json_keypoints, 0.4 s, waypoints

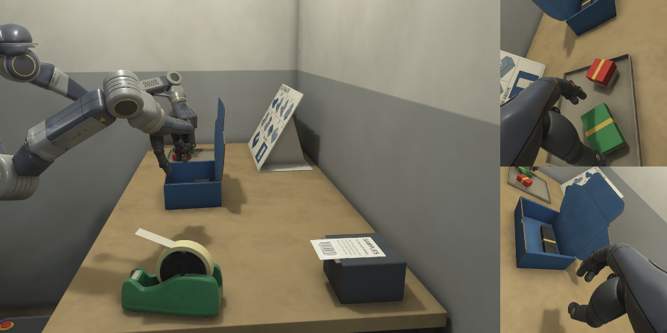R 583 -246 167, 14 22 -97, 51 82 26, 40, tips 15 19 125, 24 74 125, 6 74 126, -10 40 66, -21 39 59. L 555 455 78, 0 0 -100, -47 88 0, 86, tips 15 4 125, 24 -96 125, 6 -97 125, -10 -40 66, -21 -39 60. Base. Camera 671 -1208 422, 8 96 -27, 100 -9 -1
{"right": {"points": [566.9, -272.5, 282.6, 568.0, -270.8, 158.9, 598.4, -221.7, 174.3], "thumb": [14.9, 19.3, 124.5], "index": [23.7, 73.9, 125.5], "middle": [6.4, 74.1, 125.7], "ring": [-9.7, 40.0, 66.0], "little": [-21.1, 38.8, 59.4]}, "left": {"points": [555.0, 455.4, 197.7, 530.2, 501.9, 77.7, 579.7, 408.5, 77.8], "thumb": [15.3, 3.8, 124.5], "index": [24.1, -96.5, 125.2], "middle": [5.9, -97.3, 125.3], "ring": [-9.9, -40.1, 66.0], "little": [-21.4, -39.3, 59.7]}, "base": [0.0, 0.0, 0.000]}

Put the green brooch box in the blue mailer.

{"right": {"points": [566.9, -272.3, 282.6, 568.0, -270.5, 158.9, 598.4, -221.5, 174.3], "thumb": [15.2, 19.7, 124.8], "index": [24.1, 73.7, 125.4], "middle": [6.5, 74.0, 125.7], "ring": [-9.7, 40.1, 66.2], "little": [-20.9, 38.9, 58.5]}, "left": {"points": [554.5, 454.8, 147.2, 529.8, 501.2, 27.1, 579.2, 408.0, 27.3], "thumb": [15.4, 3.7, 124.6], "index": [24.1, -96.7, 125.2], "middle": [5.9, -97.6, 125.3], "ring": [-9.9, -40.2, 65.5], "little": [-21.2, -39.3, 59.8]}, "base": [-0.1, -0.1, 0.000]}
